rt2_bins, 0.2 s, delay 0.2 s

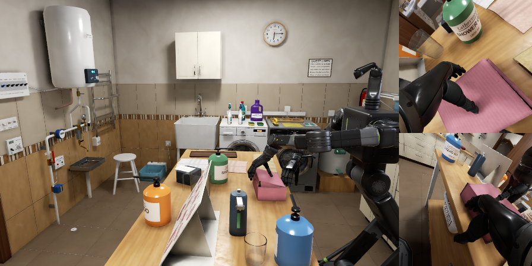R 346 -35 900, 5 29 -96, 62 74 26, 83, tips 15 -2 124, 21 96 125, 4 96 125, -13 96 122, -27 96 107. L 529 -16 950, -17 -2 -98, -98 10 17, 96, tips 15 11 124, 21 -101 126, 4 -101 126, -13 -101 122, -28 -98 106. Base. Camera 742 1427 1537, 9 -97 -23, -100 -9 -1

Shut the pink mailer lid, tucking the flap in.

0 128 128 128 128 128 128 34 128 128 128 128 128 128 128 128 128 128 128 128 128 129 127 127 128 129 126 103 128 7 128 127 128 128 128 128 128 128 128 128 128 128 128 128 128 128 128 128
